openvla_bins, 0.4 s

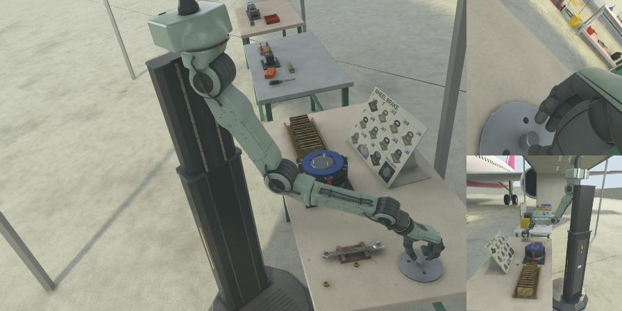R 636 337 1267, 19 87 45, 98 -19 -5, 29, tips 19 34 148, 31 82 149, 8 82 149, -13 49 79. Base. Camera 1156, -19 -81 -56

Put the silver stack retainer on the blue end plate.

131 143 138 128 128 128 73 128 125 129 128 129 129 128 129 129 128 128 129 128 128 128
